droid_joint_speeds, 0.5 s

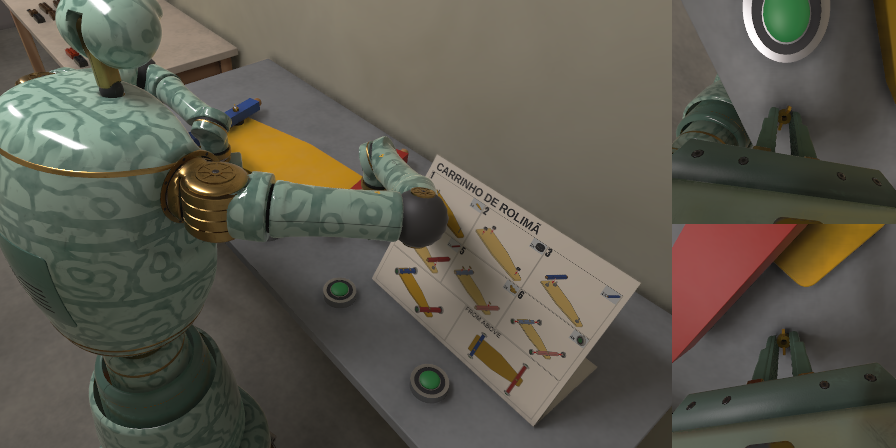R joints 94 57 -101 108 -125 89 -38, 474 -286 814, 0 0 -100, 90 -44 0, 16. L joints 86 28 -98 127 -142 104 118, 341 73 814, 0 0 -100, 75 -66 0, 16. Torso joints 252. Base. Camera -288 -768 1648, 59 46 -67, 62 -79 1

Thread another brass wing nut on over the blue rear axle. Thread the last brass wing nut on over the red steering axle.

[0.10, 0.02, 0.01, 0.04, 0.04, 0.10, -0.11, 1.00, 0.08, 0.04, 0.08, 0.06, 0.09, 0.08, 0.01, 1.00, 0.000, 0.000, 0.000, 0.000]
